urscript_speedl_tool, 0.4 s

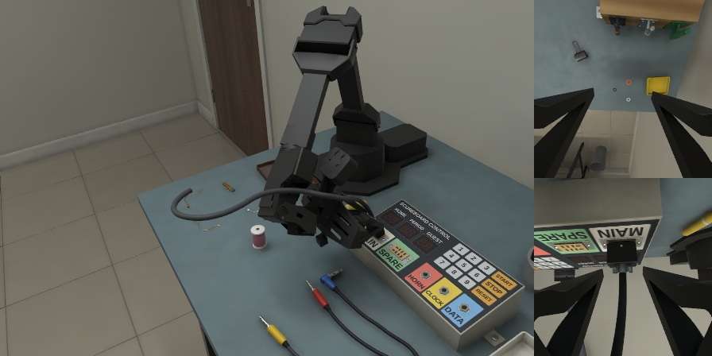R 138 524 640, 80 45 40, -45 1 89, 45. L 302 417 -52, 2 100 -1, 47 -2 -88, 66. Camera 618, -5 55 83, 100 9 0

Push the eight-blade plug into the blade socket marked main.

speedl(in_tool([0.005, 0.048, -0.070, 0.12, 0.13, 0.17]), a=5) # right
rq_move(62) # right
speedl(in_tool([0.000, 0.000, 0.000, 0.00, 0.00, 0.00]), a=5) # left
rq_move(0) # left
